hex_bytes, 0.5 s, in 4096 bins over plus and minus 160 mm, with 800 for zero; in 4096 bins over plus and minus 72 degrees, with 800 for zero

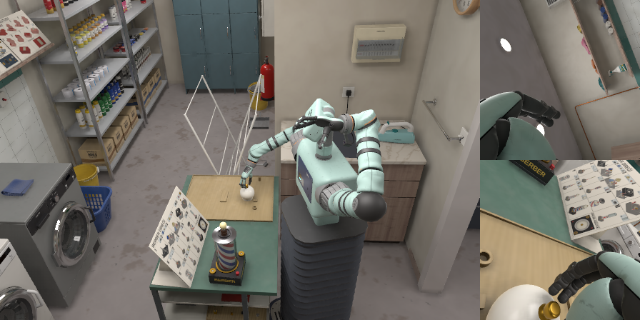R -36 1376 1723, 0 100 0, -71 -1 -71, 30, tips 13 18 104, 20 59 105, 5 61 105. L 182 628 1018, -70 21 -68, 69 44 -58, 81, tips 13 10 103, 18 -89 104, 3 -90 105. Base. Camera 2340, -3 57 82, 100 6 0

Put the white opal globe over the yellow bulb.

802804807800800800C568058128028047CA8007FD7C9807800800800800800800000800800800800800800800800800800800800
